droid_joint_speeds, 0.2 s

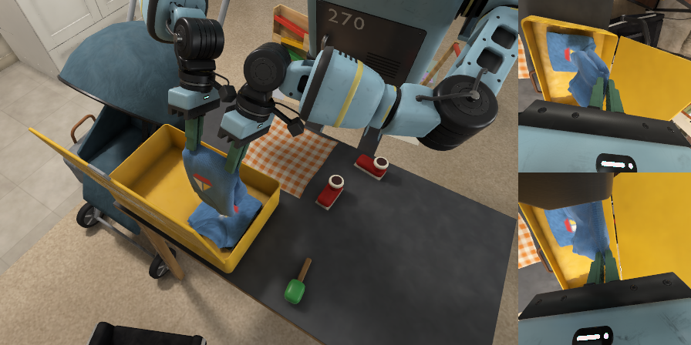R joints 111 47 -94 110 68 -71 -25, 552 -193 278, 44 9 -89, 90 2 45, 5. L joints 100 1 -80 81 -126 86 163, 558 -89 279, 44 -11 -89, 89 -5 45, 7. Torso joints 460. Base. Camera 859 151 806, -49 -29 -82, -51 86 0

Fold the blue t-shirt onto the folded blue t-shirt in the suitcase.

[0.01, -0.13, -0.13, -0.28, -0.05, 0.20, -0.08, 1.00, -0.03, -0.04, -0.04, -0.27, -0.07, -0.18, -0.16, 0.94, 0.000, 0.000, 0.000, 0.00]
